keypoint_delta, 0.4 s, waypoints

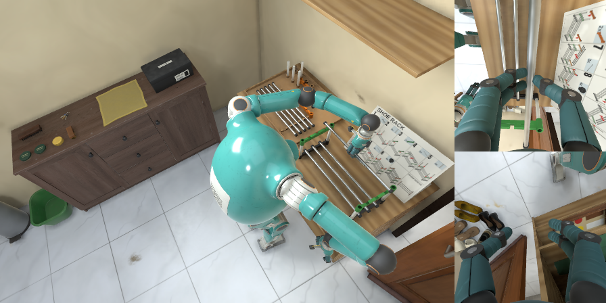R 284 1479 301, -2 100 2, -13 -2 99, 59, tips 0 -39 145, 12 37 146, -12 37 146. L 464 1173 687, 0 100 0, 89 0 45, 7, tips 0 12 145, 12 -12 147, -12 -12 146. Base. Camera 2115, -12 84 53, 99 14 0

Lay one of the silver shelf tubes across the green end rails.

R500500500500500495499499504t500500500i500500500m500500500 L501508496494499501506500507t500477488i500521490m500520491 B500500500
